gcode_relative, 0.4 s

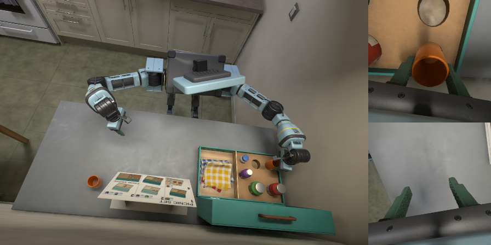R 460 -388 184, 3 24 -97, 99 -16 -1, 72. L 630 507 104, -1 0 -100, -97 25 1, 57. Base. Camera 858 -191 1111, -43 13 -90, 1 99 13

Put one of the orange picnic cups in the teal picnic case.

T2 G91 G1 X0.0 Y0.1 Z-4.4 A0.0 B0.0 C0.0 S54.0
